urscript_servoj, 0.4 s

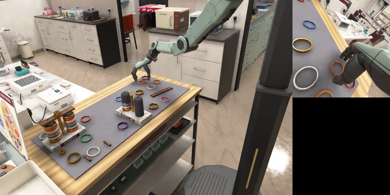R joints 29 39 40 35 -61 -68, 715 -228 45, 0 1 -100, 90 44 0, 77, tips 19 8 149, 28 104 150, 5 104 150, -16 105 145. Torso joints 773. Base. Camera -92 942 723, 48 -71 -51, -85 -52 -7
servoj([0.5142, 0.6775, 0.7048, 0.6097, -1.0691, -1.1824])
rq_move(85)
set_thumb([0.019, 0.008, 0.149])
set_index([0.028, 0.104, 0.150])
set_middle([0.005, 0.104, 0.150])
set_ring([-0.016, 0.105, 0.145])
set_torso([0.773])
set_base([0.000, 0.000, 0.0000])

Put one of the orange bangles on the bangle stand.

servoj([0.5113, 0.6758, 0.7017, 0.6103, -1.0594, -1.1851])
set_base([0.000, 0.000, 0.0002])
